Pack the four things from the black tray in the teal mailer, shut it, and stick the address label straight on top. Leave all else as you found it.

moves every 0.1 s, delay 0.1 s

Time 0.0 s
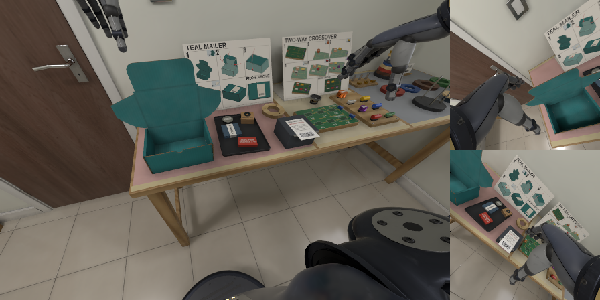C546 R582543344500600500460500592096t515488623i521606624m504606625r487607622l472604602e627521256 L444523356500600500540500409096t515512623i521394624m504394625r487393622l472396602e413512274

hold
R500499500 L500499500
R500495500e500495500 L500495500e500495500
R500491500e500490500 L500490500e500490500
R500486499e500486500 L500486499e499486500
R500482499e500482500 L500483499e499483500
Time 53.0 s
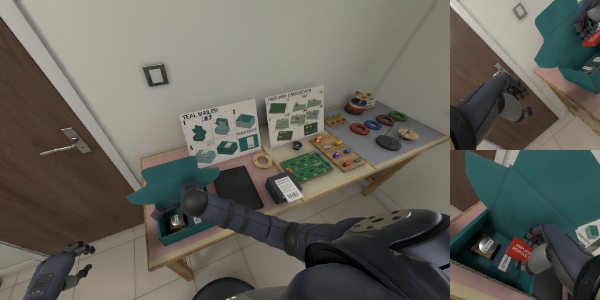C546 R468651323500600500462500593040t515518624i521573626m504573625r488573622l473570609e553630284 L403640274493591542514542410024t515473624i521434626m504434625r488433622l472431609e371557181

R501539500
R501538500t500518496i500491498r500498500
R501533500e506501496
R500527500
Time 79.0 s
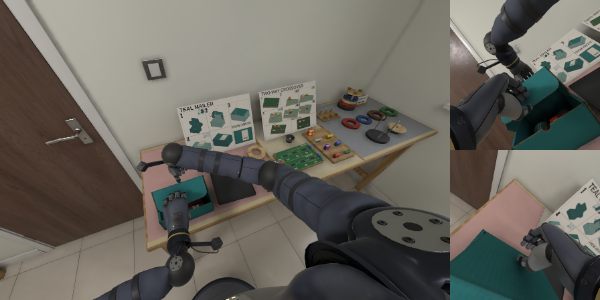C546 R450648350506599484462517591023t516529624i521567625m504567625r488567622l472569609e537602321 L463643320482569570518572433013t516467624i521438625m504440624r488437622l472436609e406622228

R501503496 L498515504510500503500
R501505495t499490501 L499516502509500502500t499501500m500496502
R502506494501500500500 L501517499507500502500r499500500
R503507493502500500500t499490501 L502516496505500501500
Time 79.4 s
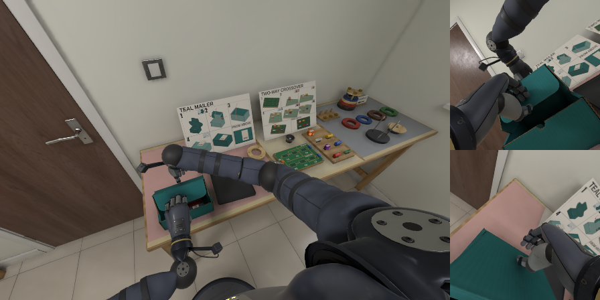C546 R451649349506599485462516591023t515528624i521567625m504567625r488567622l472569609e537603320 L463649321479558578515581444015t515468624i521438625m504439625r488437621l472436609e409624227

R503508493503500501500 L502514495503500500500m500496502
R503509493504500502500t499490502 L502512496
R503509493504500501500t499490502 L501510497
R503510494504500501500 L502507495500500500500e500500501
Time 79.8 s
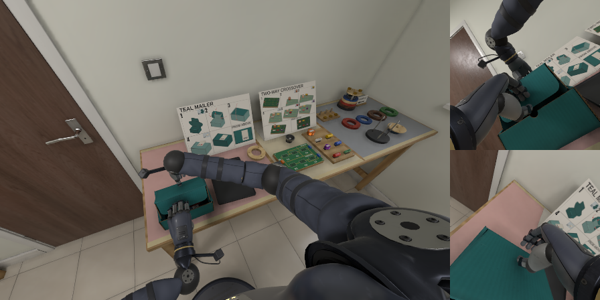C546 R451651348504599490462511592023t515528624i521567625m504567625r488567622l472569609e540605319 L463654319479556580514583446015t515468624i521438625m504439625r487437621l472436609e411625225

R502510495504500501500t499489502 L503504492m499495502
R502510495503499501500 L506502484
R502510496503499501500 L511502472m499494502
R502507497503500501500 L511502472m500499500
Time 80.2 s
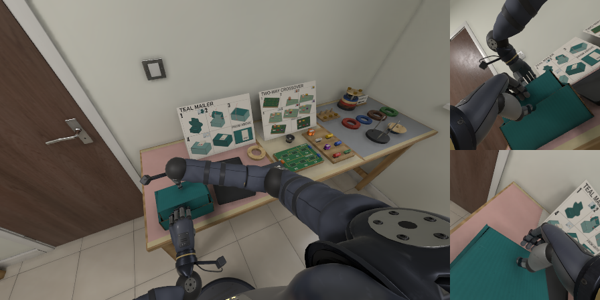C546 R452653346502600495461506592028t515524626i521567625m504567625r488567622l472569609e542607318 L467656311479556580514583446017t515468624i521438625m503434627r487437621l472436609e412626222

Rt500494500 L506501485m501503499
Rt500496500
Rt500498499
Rt500500499
